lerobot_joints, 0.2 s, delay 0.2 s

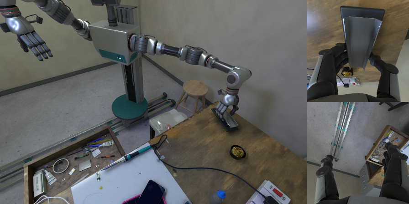R joints 130 -16 -114 28 138 -109 -47, 629 15 1156, 0 0 -100, 0 100 0, 126, tips 0 -75 145, 23 74 147, 0 74 147, -23 74 147. L joints 112 104 -99 46 -97 81 70, 264 929 820, 21 16 -97, -62 78 0, 40, tips 0 32 144, 23 -23 146, 0 -26 147, -23 -29 146. Torso joints 528. Base. Camera 934 786 1437, -65 -32 -69, -46 89 1
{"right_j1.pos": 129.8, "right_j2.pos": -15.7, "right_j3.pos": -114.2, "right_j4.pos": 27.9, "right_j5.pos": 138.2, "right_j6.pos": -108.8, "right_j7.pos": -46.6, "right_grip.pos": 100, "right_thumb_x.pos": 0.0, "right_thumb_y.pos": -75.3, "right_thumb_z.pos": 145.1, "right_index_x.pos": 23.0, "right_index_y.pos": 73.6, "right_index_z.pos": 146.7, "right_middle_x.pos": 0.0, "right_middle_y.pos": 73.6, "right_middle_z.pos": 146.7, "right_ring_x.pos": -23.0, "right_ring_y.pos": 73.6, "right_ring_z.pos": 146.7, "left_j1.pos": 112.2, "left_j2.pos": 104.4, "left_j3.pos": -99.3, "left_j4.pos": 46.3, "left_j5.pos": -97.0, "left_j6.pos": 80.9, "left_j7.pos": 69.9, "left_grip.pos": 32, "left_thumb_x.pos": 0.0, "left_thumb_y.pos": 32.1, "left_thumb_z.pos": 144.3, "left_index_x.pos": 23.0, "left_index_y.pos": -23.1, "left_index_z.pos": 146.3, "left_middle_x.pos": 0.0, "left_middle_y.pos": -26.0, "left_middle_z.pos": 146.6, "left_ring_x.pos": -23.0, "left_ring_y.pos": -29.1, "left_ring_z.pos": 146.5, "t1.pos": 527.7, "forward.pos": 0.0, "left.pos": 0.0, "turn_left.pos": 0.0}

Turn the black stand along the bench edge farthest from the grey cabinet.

{"right_j1.pos": 129.9, "right_j2.pos": -15.6, "right_j3.pos": -114.2, "right_j4.pos": 28.2, "right_j5.pos": 138.3, "right_j6.pos": -108.7, "right_j7.pos": -46.6, "right_grip.pos": 100, "right_thumb_x.pos": 0.0, "right_thumb_y.pos": -75.3, "right_thumb_z.pos": 145.1, "right_index_x.pos": 23.0, "right_index_y.pos": 73.6, "right_index_z.pos": 146.8, "right_middle_x.pos": 0.0, "right_middle_y.pos": 73.6, "right_middle_z.pos": 146.8, "right_ring_x.pos": -23.0, "right_ring_y.pos": 73.6, "right_ring_z.pos": 146.8, "left_j1.pos": 110.4, "left_j2.pos": 104.8, "left_j3.pos": -97.1, "left_j4.pos": 44.6, "left_j5.pos": -101.4, "left_j6.pos": 80.0, "left_j7.pos": 84.7, "left_grip.pos": 20, "left_thumb_x.pos": 0.0, "left_thumb_y.pos": 22.2, "left_thumb_z.pos": 141.9, "left_index_x.pos": 23.0, "left_index_y.pos": -17.5, "left_index_z.pos": 144.6, "left_middle_x.pos": 0.0, "left_middle_y.pos": -18.1, "left_middle_z.pos": 144.7, "left_ring_x.pos": -23.0, "left_ring_y.pos": -23.9, "left_ring_z.pos": 145.5, "t1.pos": 527.5, "forward.pos": 0.0, "left.pos": 0.0, "turn_left.pos": 0.0}
